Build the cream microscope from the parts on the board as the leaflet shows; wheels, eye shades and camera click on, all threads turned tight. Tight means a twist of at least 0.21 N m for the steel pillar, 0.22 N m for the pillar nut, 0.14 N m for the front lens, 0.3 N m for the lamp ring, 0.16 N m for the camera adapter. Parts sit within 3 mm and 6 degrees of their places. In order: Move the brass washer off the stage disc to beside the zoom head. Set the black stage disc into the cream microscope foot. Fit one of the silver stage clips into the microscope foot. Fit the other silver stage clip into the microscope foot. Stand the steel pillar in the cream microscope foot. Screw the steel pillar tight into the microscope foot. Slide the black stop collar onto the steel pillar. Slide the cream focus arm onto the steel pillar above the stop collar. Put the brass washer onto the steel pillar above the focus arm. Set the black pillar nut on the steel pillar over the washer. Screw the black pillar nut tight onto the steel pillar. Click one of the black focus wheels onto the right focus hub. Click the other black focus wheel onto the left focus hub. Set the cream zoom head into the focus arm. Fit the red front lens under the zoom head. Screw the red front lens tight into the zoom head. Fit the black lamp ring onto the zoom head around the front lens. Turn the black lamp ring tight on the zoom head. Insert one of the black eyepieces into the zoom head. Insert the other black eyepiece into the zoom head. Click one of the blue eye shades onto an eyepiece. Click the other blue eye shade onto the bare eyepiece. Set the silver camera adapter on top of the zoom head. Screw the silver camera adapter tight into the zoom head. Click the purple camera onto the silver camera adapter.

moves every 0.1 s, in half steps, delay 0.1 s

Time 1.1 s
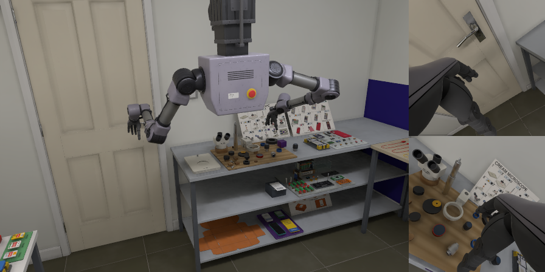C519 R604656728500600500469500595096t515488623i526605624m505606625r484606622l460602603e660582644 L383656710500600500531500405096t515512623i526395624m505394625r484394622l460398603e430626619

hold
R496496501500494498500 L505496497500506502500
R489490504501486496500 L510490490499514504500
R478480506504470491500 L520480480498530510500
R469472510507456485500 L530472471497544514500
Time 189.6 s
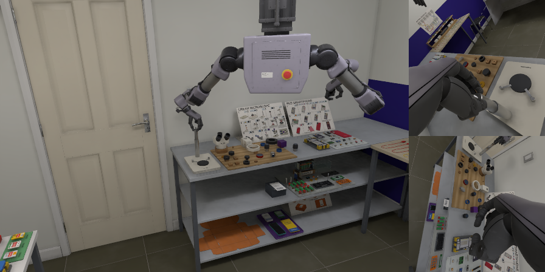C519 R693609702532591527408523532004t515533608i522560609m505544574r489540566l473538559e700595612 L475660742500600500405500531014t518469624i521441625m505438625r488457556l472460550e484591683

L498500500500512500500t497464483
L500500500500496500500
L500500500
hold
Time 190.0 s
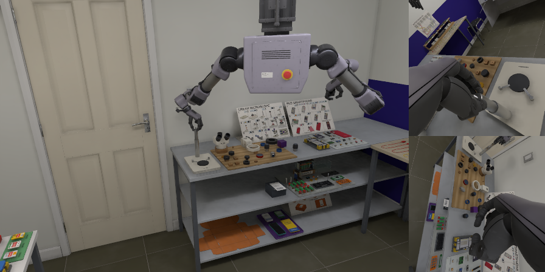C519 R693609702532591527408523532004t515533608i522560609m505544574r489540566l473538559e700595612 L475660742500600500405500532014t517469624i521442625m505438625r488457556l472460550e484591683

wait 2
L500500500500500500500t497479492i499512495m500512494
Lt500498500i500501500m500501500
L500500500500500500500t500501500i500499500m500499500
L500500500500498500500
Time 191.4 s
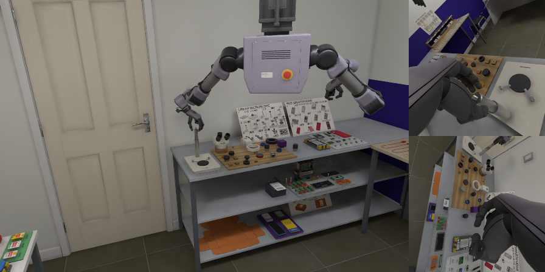C519 R693609702532591527408523532004t515533608i522560609m505544574r489540566l473538559e700595612 L475660742501600500404500529038t516479624i523427625m505426625r488458561l473461555e483591682

L500474500r500501504l500501504
L498460500t500499500m500501500
L498452500
L500458500
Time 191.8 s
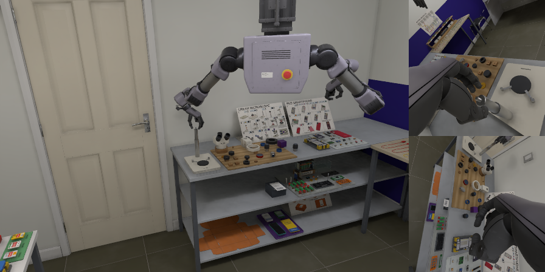C519 R693609702532591527408523532004t515533608i522560609m505544574r489540566l473538559e700595612 L475653742500600500404500529036t515479624i523427625m505427625r489460566l473462559e479590678

L502468500
L500482500
hold
hold
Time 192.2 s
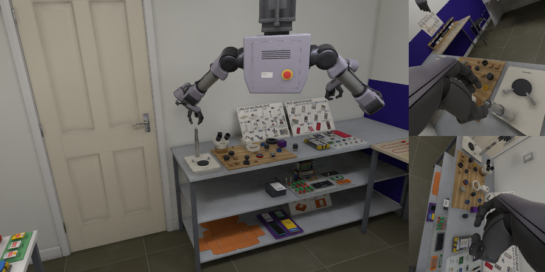C519 R693609702532591527408523532004t515533608i522560609m505544574r489540566l473538559e700595612 L475648742500600500404500530036t515479624i523427625m505428625r489460566l473462559e476589677

hold
Lt499501501i500499501m500501500
Lt500508501i501491502m500509496
Lt500520502i502479502m500521480
Lt500528499i503473499m500527461
Lt500526497i502477497m500519456
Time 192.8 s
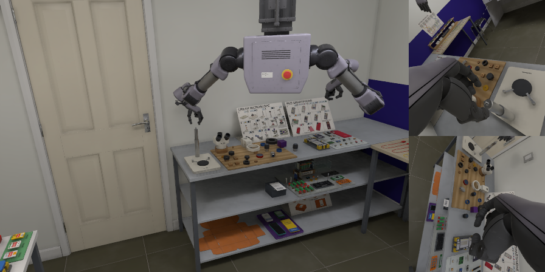C519 R693609702532591527408523532004t515533608i522560609m505544574r489540566l473538559e700595612 L475648742501600500404500529048t515492626i524412628m505444613r489460566l473462559e476589677

Li501488497m500507471
Lm500502490
Lm500500496
hold
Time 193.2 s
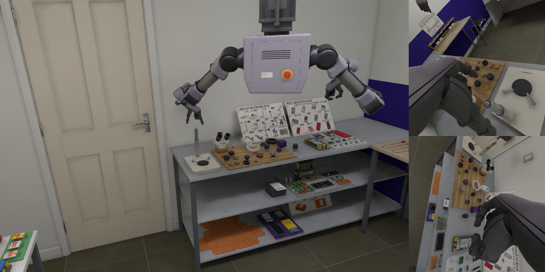C519 R693609702532591527408523532004t515533608i522560609m505544574r489540566l473538559e700595612 L475648742501600500404500529070t515512623i526396625m505457577r489460566l473462559e476589677

Lt500496501i500503501
L515496495498494500500t500490501i499508501
L535492489492486500500t500487501i499511501
L566486479484474499500t500487500i499512500
